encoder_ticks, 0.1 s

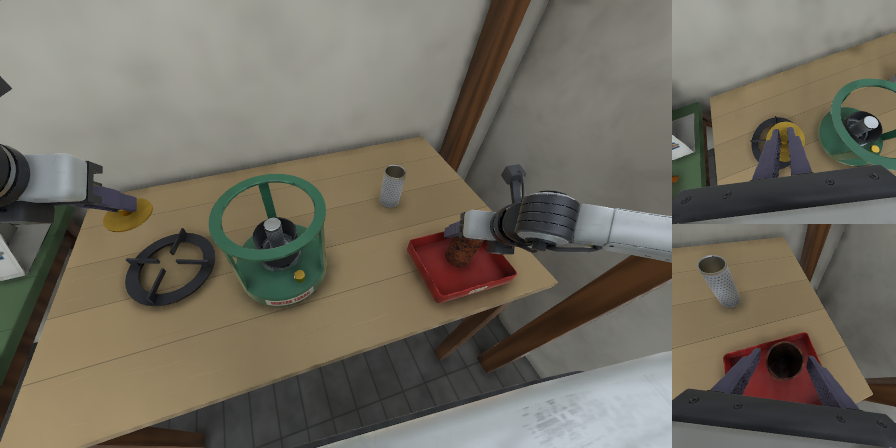R joints 41 80 -66 125 -145 66 80, 447 -401 93, 51 -21 -84, -37 -93 1, 85. L joints 55 56 -40 122 -122 92 41, 522 256 271, 57 -8 -82, -15 -99 -1, 14. Torso joints 381. Base. Head -13 50. Camera 145 -17 585, 63 -14 -77, -22 -98 0
2516,2954,1294,3471,396,2799,2959,85,2671,2681,1596,3438,660,3090,2515,14,381,0,0,2048,1903,2617

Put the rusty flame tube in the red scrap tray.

2551,2975,1327,3500,458,2836,2928,85,2671,2681,1596,3438,660,3090,2515,0,381,0,0,2048,1904,2616
